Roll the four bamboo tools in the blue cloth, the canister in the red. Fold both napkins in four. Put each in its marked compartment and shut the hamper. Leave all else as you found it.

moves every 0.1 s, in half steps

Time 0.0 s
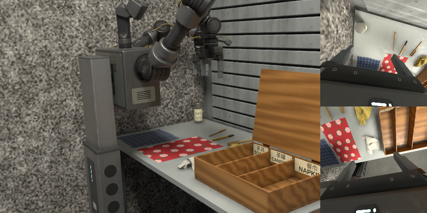C512 R553558655500600500548500412110e535479593 L562578832500600500547500412110e502507809

hold
R500496500 L500496500
R500484500e500486500 L500484500e500486500
R500470500e500468500 L500470500e499468503
R498456501e500456500 L498456501e498456501
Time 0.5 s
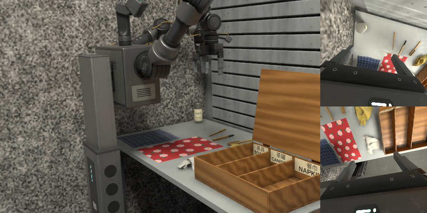C512 R553555655500600500548500412110e535476593 L562575832500600500547500412110e502504809

R497448499e496454500 L498448501e502454495
R500446500e494454501 L500446500e502454495
R500454500e498456501 L500452500e501456497
R500460500e500458500 L500458500e500458500
R500460500e500458500 L500460500e500460500
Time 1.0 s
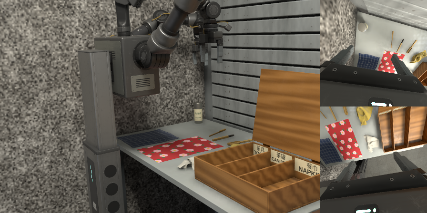C512 R553541655500600500548500412110e534464593 L562561832500600500547500412110e503493808

R500458500e500458500 L500460500e501458502
R498456501e502458499 L500458500e501458502
R498456501e500456500 L500456500e500456500
R500456500e500456500 L500456500e500456500
R500460500e502458499 L499460498e499458503
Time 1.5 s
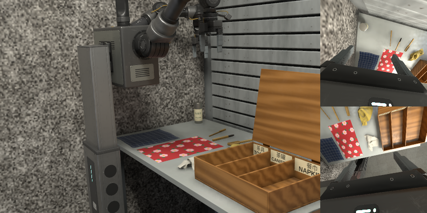C512 R553530655500600500548500412110e534453594 L562550832500600500547500412110e503481808

R500470500e508462499 L500470500e497462508
R500484500e506476499 L500484500e499476507
hold
hold
hold
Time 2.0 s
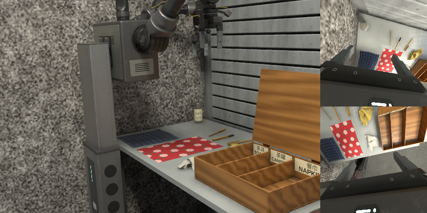C512 R553527655500600500548500412110e535448593 L562548832500600500547500412110e502476809

hold
hold
hold
L502506499500504500500
L508520494500510500500
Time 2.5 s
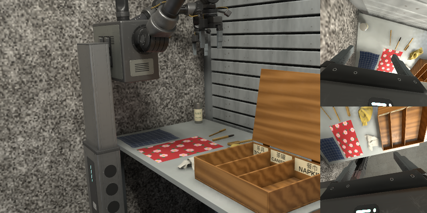C512 R553527655500600500548500412110e535448593 L562548831500600500546500411110e503476809

L518540487502518499500
L528558479503526497500
L536576468502534495500e515550509
L545590458500540491500
L554606445501546487500
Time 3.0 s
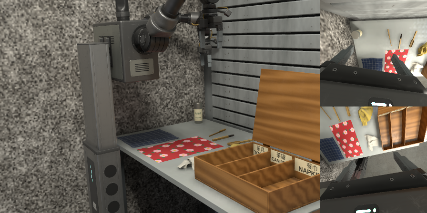C512 R553527655500600500548500412110e535448593 L571567824505600501519500402110e506487810

L560616429501550482500e518578507
L566624412499552478500e519596504
L569624395497552473500e516600502
L571618379495548465500e507608501
L570608368495542460500e504614498
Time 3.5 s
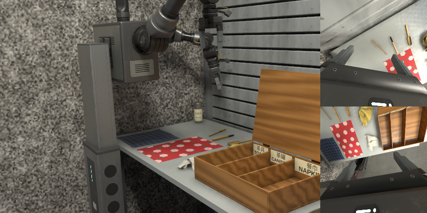C512 R553527655500600500548500412110e535448593 L589598798526596493475500403110e511510810

L567592365496534456500e498620495
L561576368496524451500e489624494
L556560379496512451500e477628493
L548540396497500453500e473630484
L540522417497488458500e465630476
